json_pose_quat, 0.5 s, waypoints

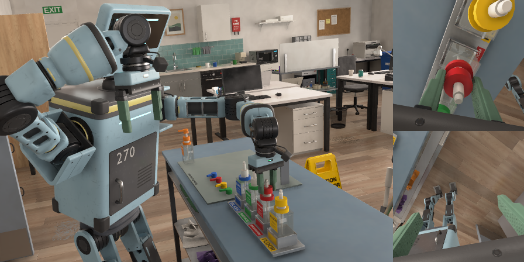R 361 -269 1335, 0 0 -100, 0 -100 0, 110. L 524 131 1011, 0 0 -100, -58 -82 0, 37. Base. Camera 886 -922 1515, -49 84 -25, 87 48 -9
{"right": {"position": [0.361, -0.269, 1.335], "rotation": [0.000, -1.000, 0.001, -0.001], "gripper": 0.110}, "left": {"position": [0.524, 0.131, 1.011], "rotation": [0.002, -0.953, 0.302, 0.003], "gripper": 0.037}, "base": [0.000, 0.000, 0.000]}

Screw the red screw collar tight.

{"left": {"position": [0.523, 0.131, 1.011], "rotation": [-0.002, -0.947, 0.322, 0.004], "gripper": 0.032}}
